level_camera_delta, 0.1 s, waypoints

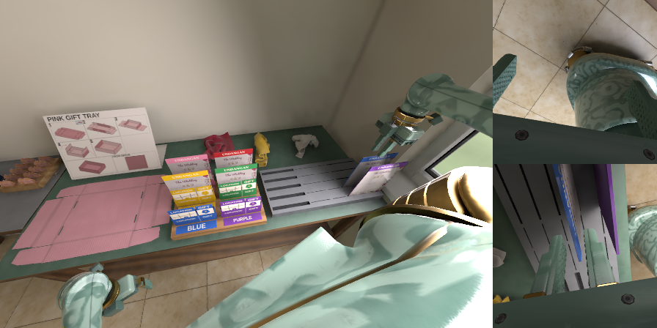R 471 402 426, -1 100 0, 18 0 -98, 20. L -383 698 35, 0 100 0, 85 0 53, 110. Base. Head -32 48. Camera 1434, 0 74 67, 100 0 0

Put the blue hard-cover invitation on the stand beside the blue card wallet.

R521502503501500499500 L500500500 B500500500 E504502
